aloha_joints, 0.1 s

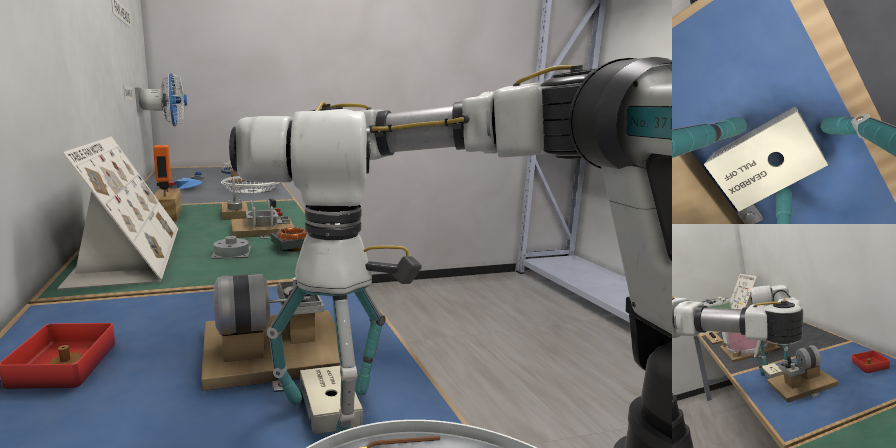R joints 89 36 -85 113 -96 93 -137, 434 -48 18, 0 1 -100, 83 56 0, 78, tips 0 -46 199, 39 22 200, -39 23 200. Torso joints 255. Camera 505 446 357, -14 -96 -24, -99 15 0
[1.550, 0.622, -1.481, 1.980, -1.681, 1.619, -2.390, 0.45, 0.000, -0.046, 0.199, 0.039, 0.022, 0.200, -0.039, 0.023, 0.200, 0.255]

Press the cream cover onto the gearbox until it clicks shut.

[1.550, 0.622, -1.481, 1.980, -1.682, 1.619, -2.389, 0.40, 0.000, -0.041, 0.199, 0.034, 0.020, 0.200, -0.035, 0.020, 0.200, 0.255]
